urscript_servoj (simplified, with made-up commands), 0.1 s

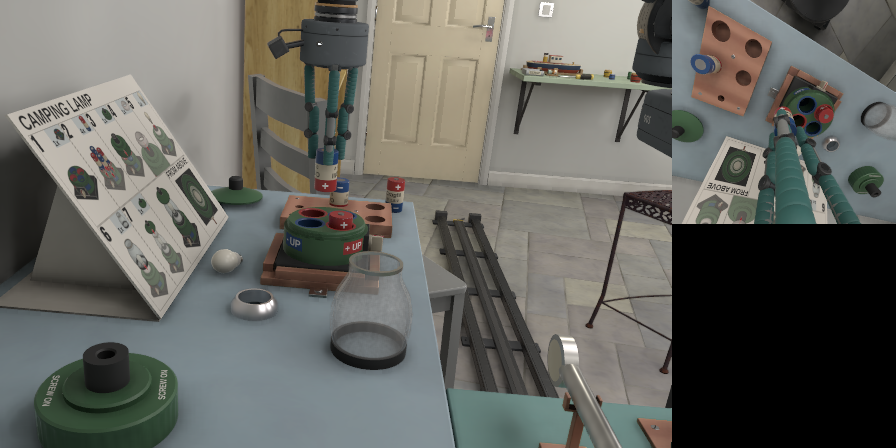R joints -36 48 52 67 -20 71 80, 646 -10 166, 0 -1 -100, -93 37 0, 34. Torso joints 864. Camera 590 985 406, 3 -94 -34, -100 -6 7
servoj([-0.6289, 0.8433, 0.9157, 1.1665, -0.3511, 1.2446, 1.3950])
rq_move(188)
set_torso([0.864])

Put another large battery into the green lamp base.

servoj([-0.6616, 0.7790, 0.9179, 1.1339, -0.3636, 1.2806, 1.4620])
rq_move(204)
